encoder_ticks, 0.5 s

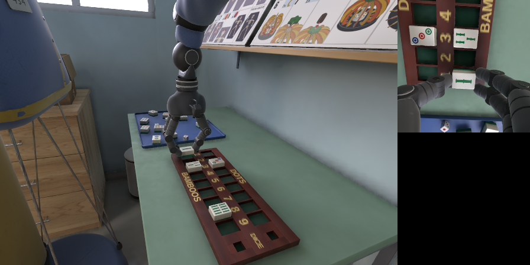R joints 100 32 -117 132 -69 -7 3, 524 -114 849, 0 0 -100, -100 -8 0, 36, tips 0 -30 176, 15 29 178, -15 28 178. Torso joints 690. Camera 406 -655 1141, 25 88 -40, 96 -26 3
3191,2410,722,3553,1265,1963,2079,36,0,-30,176,15,29,178,-15,28,178,690

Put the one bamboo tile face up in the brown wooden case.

3182,2411,719,3550,1269,1950,2075,21,0,-24,175,15,23,177,-15,23,177,690
